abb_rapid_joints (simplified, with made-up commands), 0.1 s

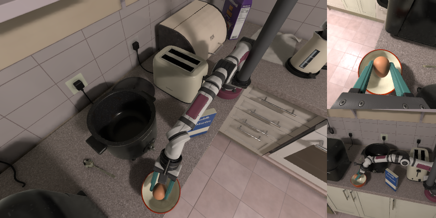R joints -80 71 35 -3 48 150, 96 698 112, -1 56 -83, 100 3 0, 46. Camera 51 740 726, 26 -49 -83, -89 -45 -1
MoveAbsJ [-79.9,71.0,34.6,-2.9,48.1,150.4], v10, fine, tool0;
g_MoveTo 46.4;

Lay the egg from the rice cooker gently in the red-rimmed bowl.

MoveAbsJ [-79.9,71.0,35.5,-2.3,47.0,150.4], v40, fine, tool0;
g_MoveTo 44.1;
